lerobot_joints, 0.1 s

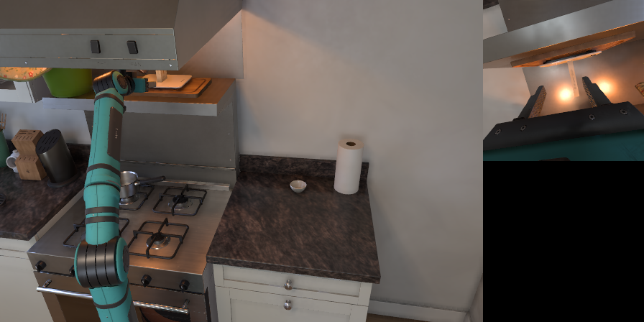R joints -63 -7 67 -25 49 22, 406 522 572, 69 67 -26, -69 72 0, 71. Camera -38 -843 992, 47 74 -48, 83 -55 -4
{"j1.pos": -63.1, "j2.pos": -7.5, "j3.pos": 66.9, "j4.pos": -24.7, "j5.pos": 49.2, "j6.pos": 21.9, "grip.pos": 65}

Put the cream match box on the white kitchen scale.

{"done": true}
